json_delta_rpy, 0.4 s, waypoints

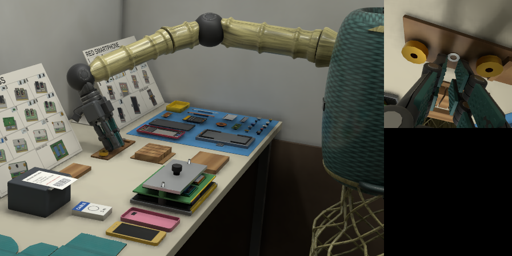R 828 1 834, -51 11 -85, -21 -98 0, 15. Base. Camera 373 1862 1494, 11 -95 -30, -99 -13 7

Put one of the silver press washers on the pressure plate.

{"arm": {"position": {"x": 0.5, "y": -0.4, "z": 5.5}, "rotation": {"roll": 0.0, "pitch": 0.1, "yaw": 0.0}}, "base": {"forward": 0.1, "left": 0.0, "turn_left": 0.0}}
